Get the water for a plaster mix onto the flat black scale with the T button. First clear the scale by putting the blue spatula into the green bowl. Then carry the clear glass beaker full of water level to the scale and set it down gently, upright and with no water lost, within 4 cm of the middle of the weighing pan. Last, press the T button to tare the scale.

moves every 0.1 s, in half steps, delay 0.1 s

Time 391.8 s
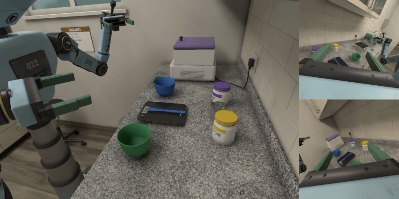C530 R456539342581506558557513419110e383605316 L464523481548507412412500452110e410589520

hold
R500506500 L500506500
R500518500e498518501 L500520500e500518500
R500536500e500536500 L500536500e500536500
R500548500e498546501 L500548500e499546498
R500550500e493548504 L500550500e497548497
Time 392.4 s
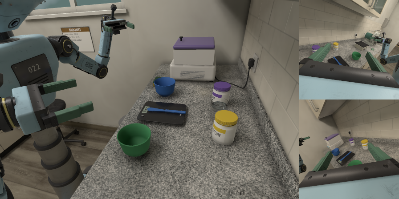C530 R456545342581506558557513419110e382609316 L464529481548507412412500452110e409593520

R500546500e496544501 L500546500e499544498
R500536500e505538496 L500536500e503538503
R500522500e513528494 L500522500e507526508
hold
hold
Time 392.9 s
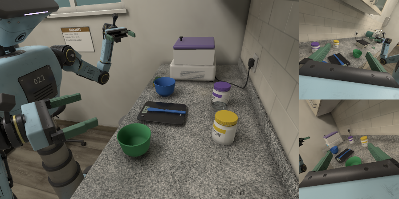C530 R456554342581506558557514419110e383620316 L464538481548507412412500452110e410604520

hold
hold
hold
L506508495501498502500
L509516486504494505493
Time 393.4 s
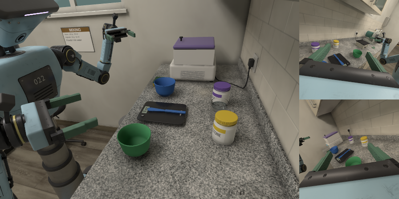C530 R456554342581506558557513419110e383620316 L464538481548507412412500452110e410604520

L519528473507490508500
L530540461509486511492
L539554450513480515500
L544564441516476518492
L545570437516476521500
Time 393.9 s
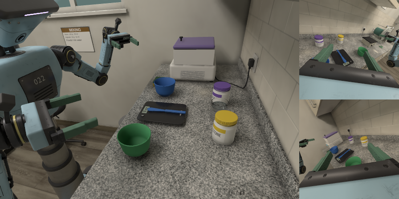C530 R456554342581506558557513419110e383620316 L472549471557519420419496441088e407605520

L545570437516474521492
L547570438517474520500
L547568438517474520492
L544566438516476521500
L541562440514476519492
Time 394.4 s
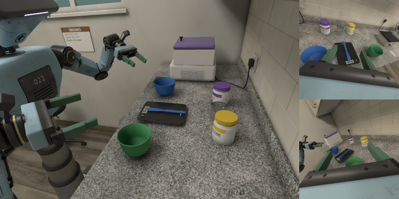C530 R456554342581506558557513419110e383620316 L485567454568542440437492423071e409598525

L539562445514478517500e574450499
L539560450514478517500e583492462
L540562449514478517492e587524432
L545566445513478518500e582536415
L546572444514478517491
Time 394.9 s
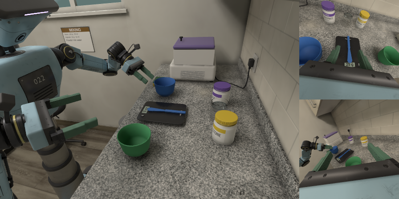C530 R456554342582506558556513419110e383620316 L496584440570560461455494411055e429592520

L546574446513480515500
L546576452511484512497
L547574459509488511500
L546572468507490508500
L543566476504494505500
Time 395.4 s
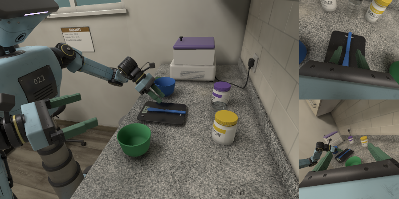C530 R456554342582506558557513419110e383620316 L509604427566572479470499405043e442601499

L534554484503496503497
L523538490
L513522497
L506510500
hold
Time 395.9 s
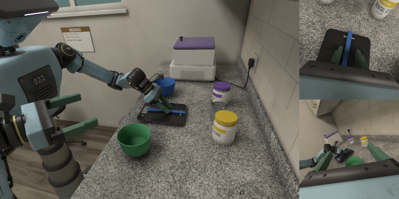C530 R456554342581506558557513419110e383620316 L516615424566573482473500404040e443604492

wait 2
L503502500
L507506502
L508508503
L508508503
L508506503
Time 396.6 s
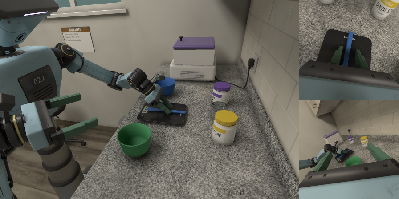C530 R456554342581506558557513419110e383620316 L517616425566573482473500404040e442604492

L508506503500502500500
L507508502
L504510502
L502512499
L500500500
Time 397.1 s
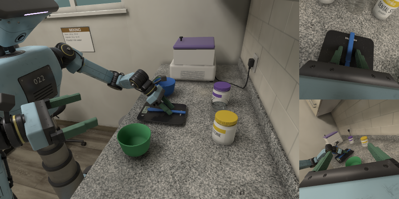C530 R456554342581506558557513419110e383620316 L519617425566573481472500404040e442604493

hold
hold
hold
hold
hold
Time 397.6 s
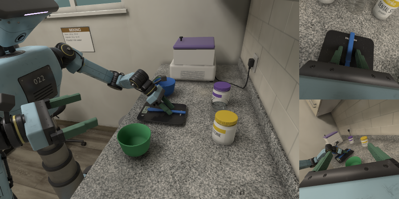C530 R456554342581506558557513419110e383620316 L519617425566573481472500404040e442604493

hold
L500498500500500500460
hold
hold
hold
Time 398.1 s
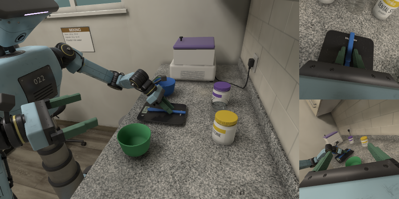C530 R456554342581506558557513419110e383620316 L519617425565573481472500404017e442604493

L502498499
L502490499
L500478500
L500460500
L499448498
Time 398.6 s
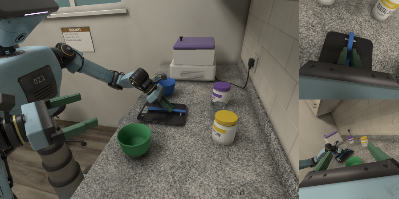C530 R456554342581506558557513419110e383620316 L519615425565573481472500404015e443603492

L498442494
L495446491
L496458493
L495472494
L496486495
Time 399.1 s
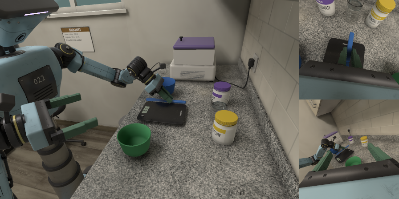C530 R456554342581506558557513419110e383620316 L518601424565573481472500404015e449599490

hold
hold
hold
L496496495501500502500
L489486488501500504500e514482495
L479474476502502509500e529462493
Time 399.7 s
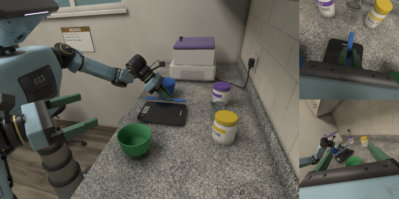C530 R456554342581506558557513419110e383620316 L517599423565574481472500404015e450598489

L471462467505504514500e542444487
L458454455507506520500e551428474
L449450444510506523500e554418461
L442452436511506528500e550414448
L437456433511506531500e544412441
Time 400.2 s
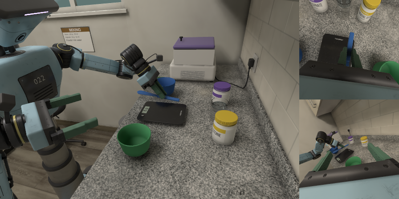C530 R456554342581506558557513419110e383620316 L508589413554583483469501405015e461582483

L435466432512506532500e536412437
L432474432512508532500e526418435
L431482430512508532500e517424435
L432488432512508532500e510428435
L432496432512508532500e505432432
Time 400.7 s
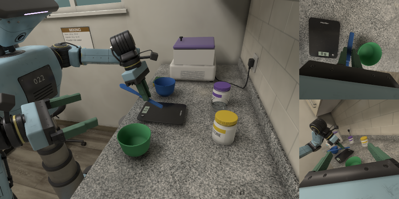C530 R456554342581506558557513419110e383620316 L490581394527596491463501407015e469560466

Re500502500 L434504430509506529500e498438433
L442514439507504523500e494452441
L455520452505504514500e493464458
L470520468502502509500e495478476
L481514482e497488484
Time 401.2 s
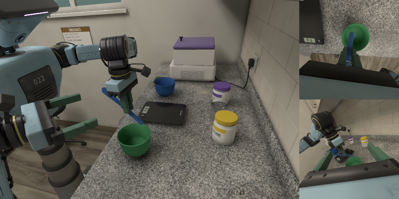C530 R456554342581506558557513419110e383620316 L475583377504600498458500409015e469545451

L492508491e499498496
Le500500500
hold
hold
L500510500
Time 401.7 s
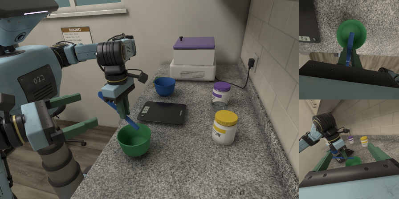C530 R456554342581506558557513419110e382620316 L472584375502600498458500409015e468544448

L500522500
L500544497
L500560497
L500568497
L500566500
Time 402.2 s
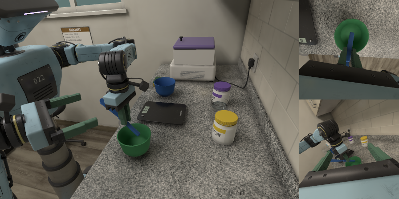C530 R456554342581506558557513419110e382620316 L472593374502600499458500409015e469548449

L500554500
L500540500
L499526498
L500516500500500500521
hold
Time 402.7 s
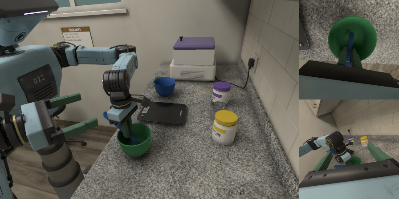C530 R456554342581506558557513419110e382620316 L473606374502600499458500409015e469555449

L500502500
hold
hold
hold
L500488500
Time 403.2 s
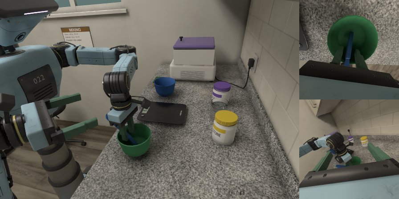C530 R456554342581506558557513419110e382620316 L473607374502600499458500409036e469556449

L500474500499500498500
L503450500498500494500
L507432502496500493503
L518424505496498490500
L535430512495496486510
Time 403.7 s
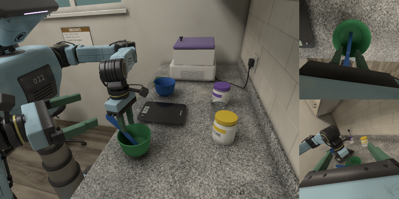C530 R456554342581506558557513419110e382620316 L474595374507600497458500409039e469550450

L559452523493496482500
L581474533493496480511
L596488541492496475500
L603496543490496474510
L606500543490496474500
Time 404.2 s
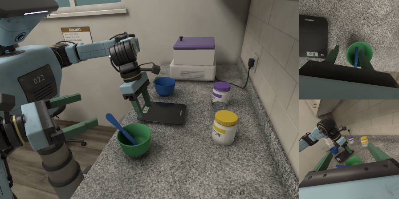C530 R456554342581506558557513419110e382620316 L493586382525596491462501408067e470544459

L608500544490496474510
L608498544490496474500
L605498544489496472511
L605498544489496472500
L605498544490496474510
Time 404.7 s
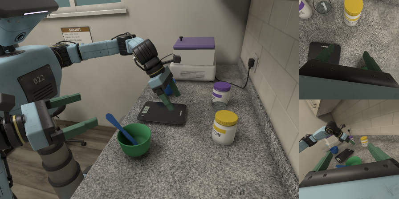C530 R456554342581506558557513419110e382620316 L521585395548586484466501406091e469547471

L605502544490496474500
L603508543490496474503
L601518542489496472500
L596528541489496475500
L583534534492496478500
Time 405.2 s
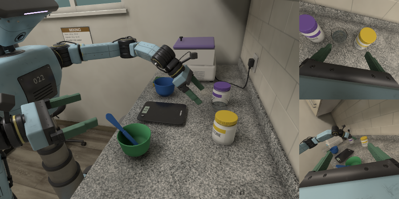C530 R456554342581506558557513419110e382620316 L549588407568571479470501405104e468552478

L569532527491496481500e499522498
L545526519494498487500
L528516510498498491500
L511508504499500496500
hold
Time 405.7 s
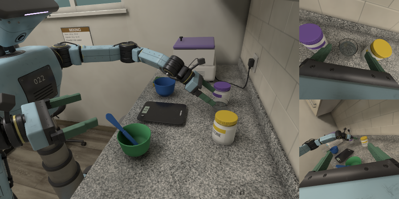C530 R456554342581506558557513419110e383620316 L563594413576561478472500404104e468558477

L500500500
hold
hold
L503506497
L509516498499500498497
L517530496
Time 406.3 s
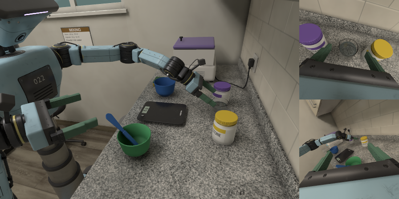C530 R456554342581506558557513419110e383620316 L563595413577560478472500404104e468558477

L524542495499500498500
L527546492500500497500
L529544493499500496494
L526538493
L524532495499498498497
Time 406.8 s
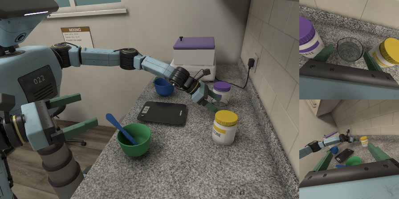C530 R456554342581506558557513419110e383620316 L570606411578558477472500404095e469564469

L520524493
L514514495
L507506499
hold
hold
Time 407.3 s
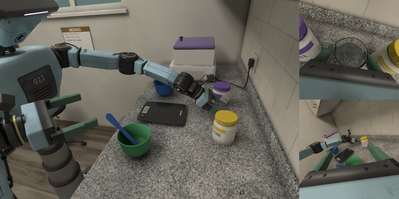C530 R456554342581506558557513419110e383620316 L574611410578558478473499404092e468567461

L500500500500500500470
L500500500
hold
hold
hold
hold
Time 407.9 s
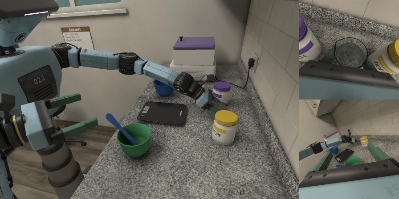C530 R456554342581506558557513419110e383620316 L574611410578558478473500404070e468567461

hold
L500494500
L500488500
L502474499
L500464500
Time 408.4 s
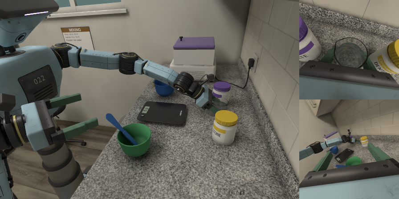C530 R456554342581506558557513419110e383620316 L574610410578558478473500404070e468567461

L500458500
L500462500
L500470500
L500480500
hold
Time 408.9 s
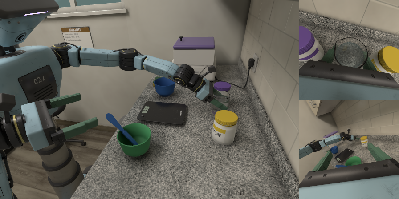C530 R456554342581506558557513419110e383620316 L574601410578558478473499404070e469562463

hold
hold
L491498502
L483498504
L471498509
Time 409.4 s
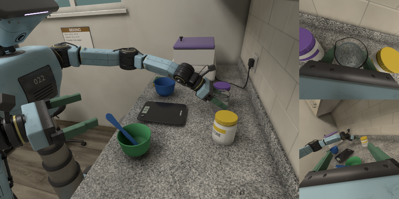C530 R456554342581506558557513419110e383620316 L574600410578558477473499404070e469562464

L458498510500502500500
L441496514
L428496521500502500500e489496576
L419496523e483494578
L416496523500502500500e479498574
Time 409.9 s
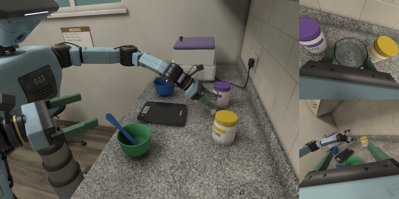C530 R456554342581506558557513419110e383620316 L561600413578558477472500404070e467562480

L415498521e477498568
L415496521498502501500
L413496522
L413496522500502500500
L416498523
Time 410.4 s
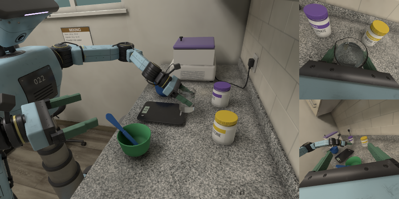C530 R456554342581506558557513419110e383620316 L538599419578558476471499404070e461562498

L422498520e476496542
L435500517e481492533
L448506513e484498524
L465514509500502500500
L480520504
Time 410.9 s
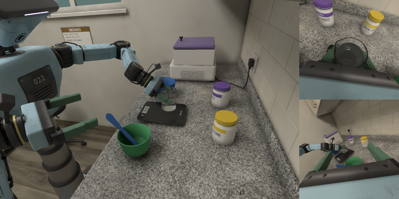C530 R456554342581506558557513419110e383620316 L519600424578558476470500405070e455562508

L493520501
L499516498
L500514500
L498510501
L498506501
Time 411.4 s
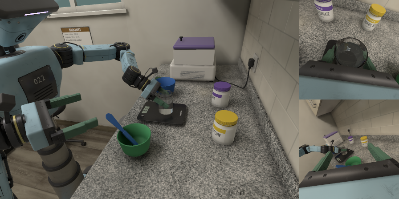C530 R456554342581506558557513419110e383620316 L517605424578558475469500405070e454564509

L500504500
hold
hold
hold
L497500500
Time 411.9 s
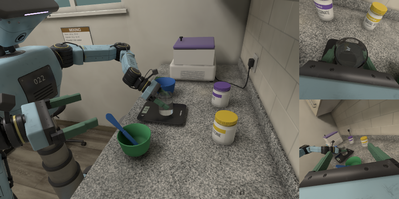C530 R456554342581506558557513419110e383620316 L517606425578558475469500405070e454565509

hold
L500502500
L500502500
L500498500
hold
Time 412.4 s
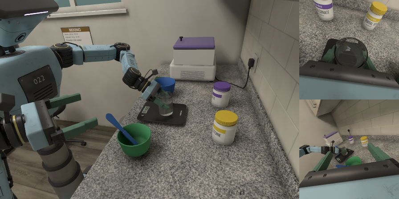C530 R456554342581506558557513419110e383620316 L517607425578558475469500405070e454565509

hold
hold
hold
hold
L500500500500500500528
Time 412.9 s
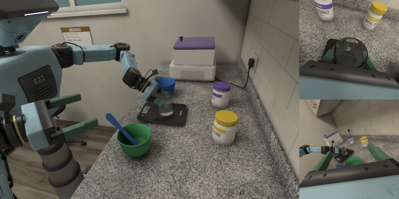C530 R456554342581506558557513419110e383620316 L517607425578558475469500405070e454565509

hold
hold
hold
L498500501
L490498504
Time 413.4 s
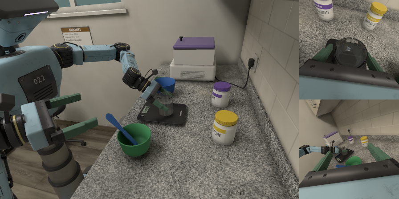C530 R456554342581506558557513419110e383620316 L517606424578558475469500405098e454565509

L481496506
L464492513
L446488518500500503494
L433486521504502510500
L428486521506504516473
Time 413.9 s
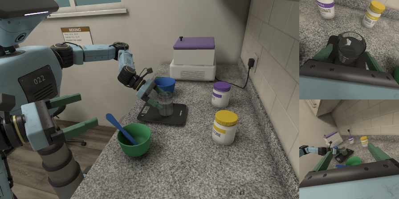C530 R456554342581506558557513419110e383620316 L509605427577558475469500405096e451564513

L431496509506504519500
L438508496507504518460e504486499
L443520478506504516460
L447530464505502512460
L453538464504502510460
